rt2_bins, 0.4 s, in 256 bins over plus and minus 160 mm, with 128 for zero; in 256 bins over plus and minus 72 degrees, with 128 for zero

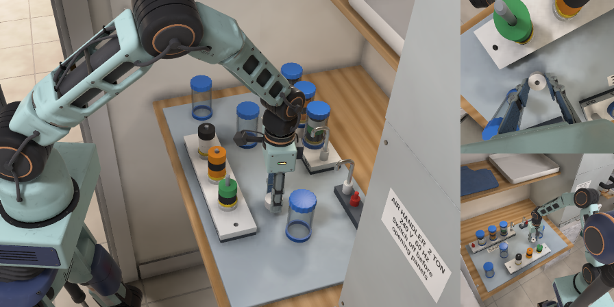R 488 172 54, 0 0 -100, -15 99 0, 41. Base. Camera 430 -692 989, -4 73 -68, 100 6 1

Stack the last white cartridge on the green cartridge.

0 94 122 189 128 128 128 187 128 128 128
